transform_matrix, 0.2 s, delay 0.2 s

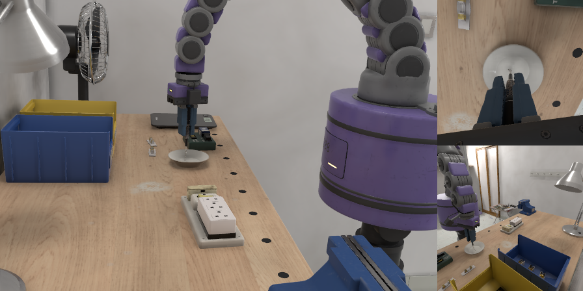R 501 -171 92, 0 1 -100, -94 -34 0, 14. Base. Camera 617 1092 443, -15 -94 -29, -99 14 6
matrix: 0.339 -0.941 0.001 0.501 -0.941 -0.339 0.006 -0.171 -0.005 -0.003 -1.000 0.092; gripper: 0.014
base: 0.000 0.000 0.000

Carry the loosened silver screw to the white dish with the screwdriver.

matrix: 0.340 -0.941 0.000 0.499 -0.941 -0.340 0.006 -0.180 -0.006 -0.002 -1.000 0.078; gripper: 0.004
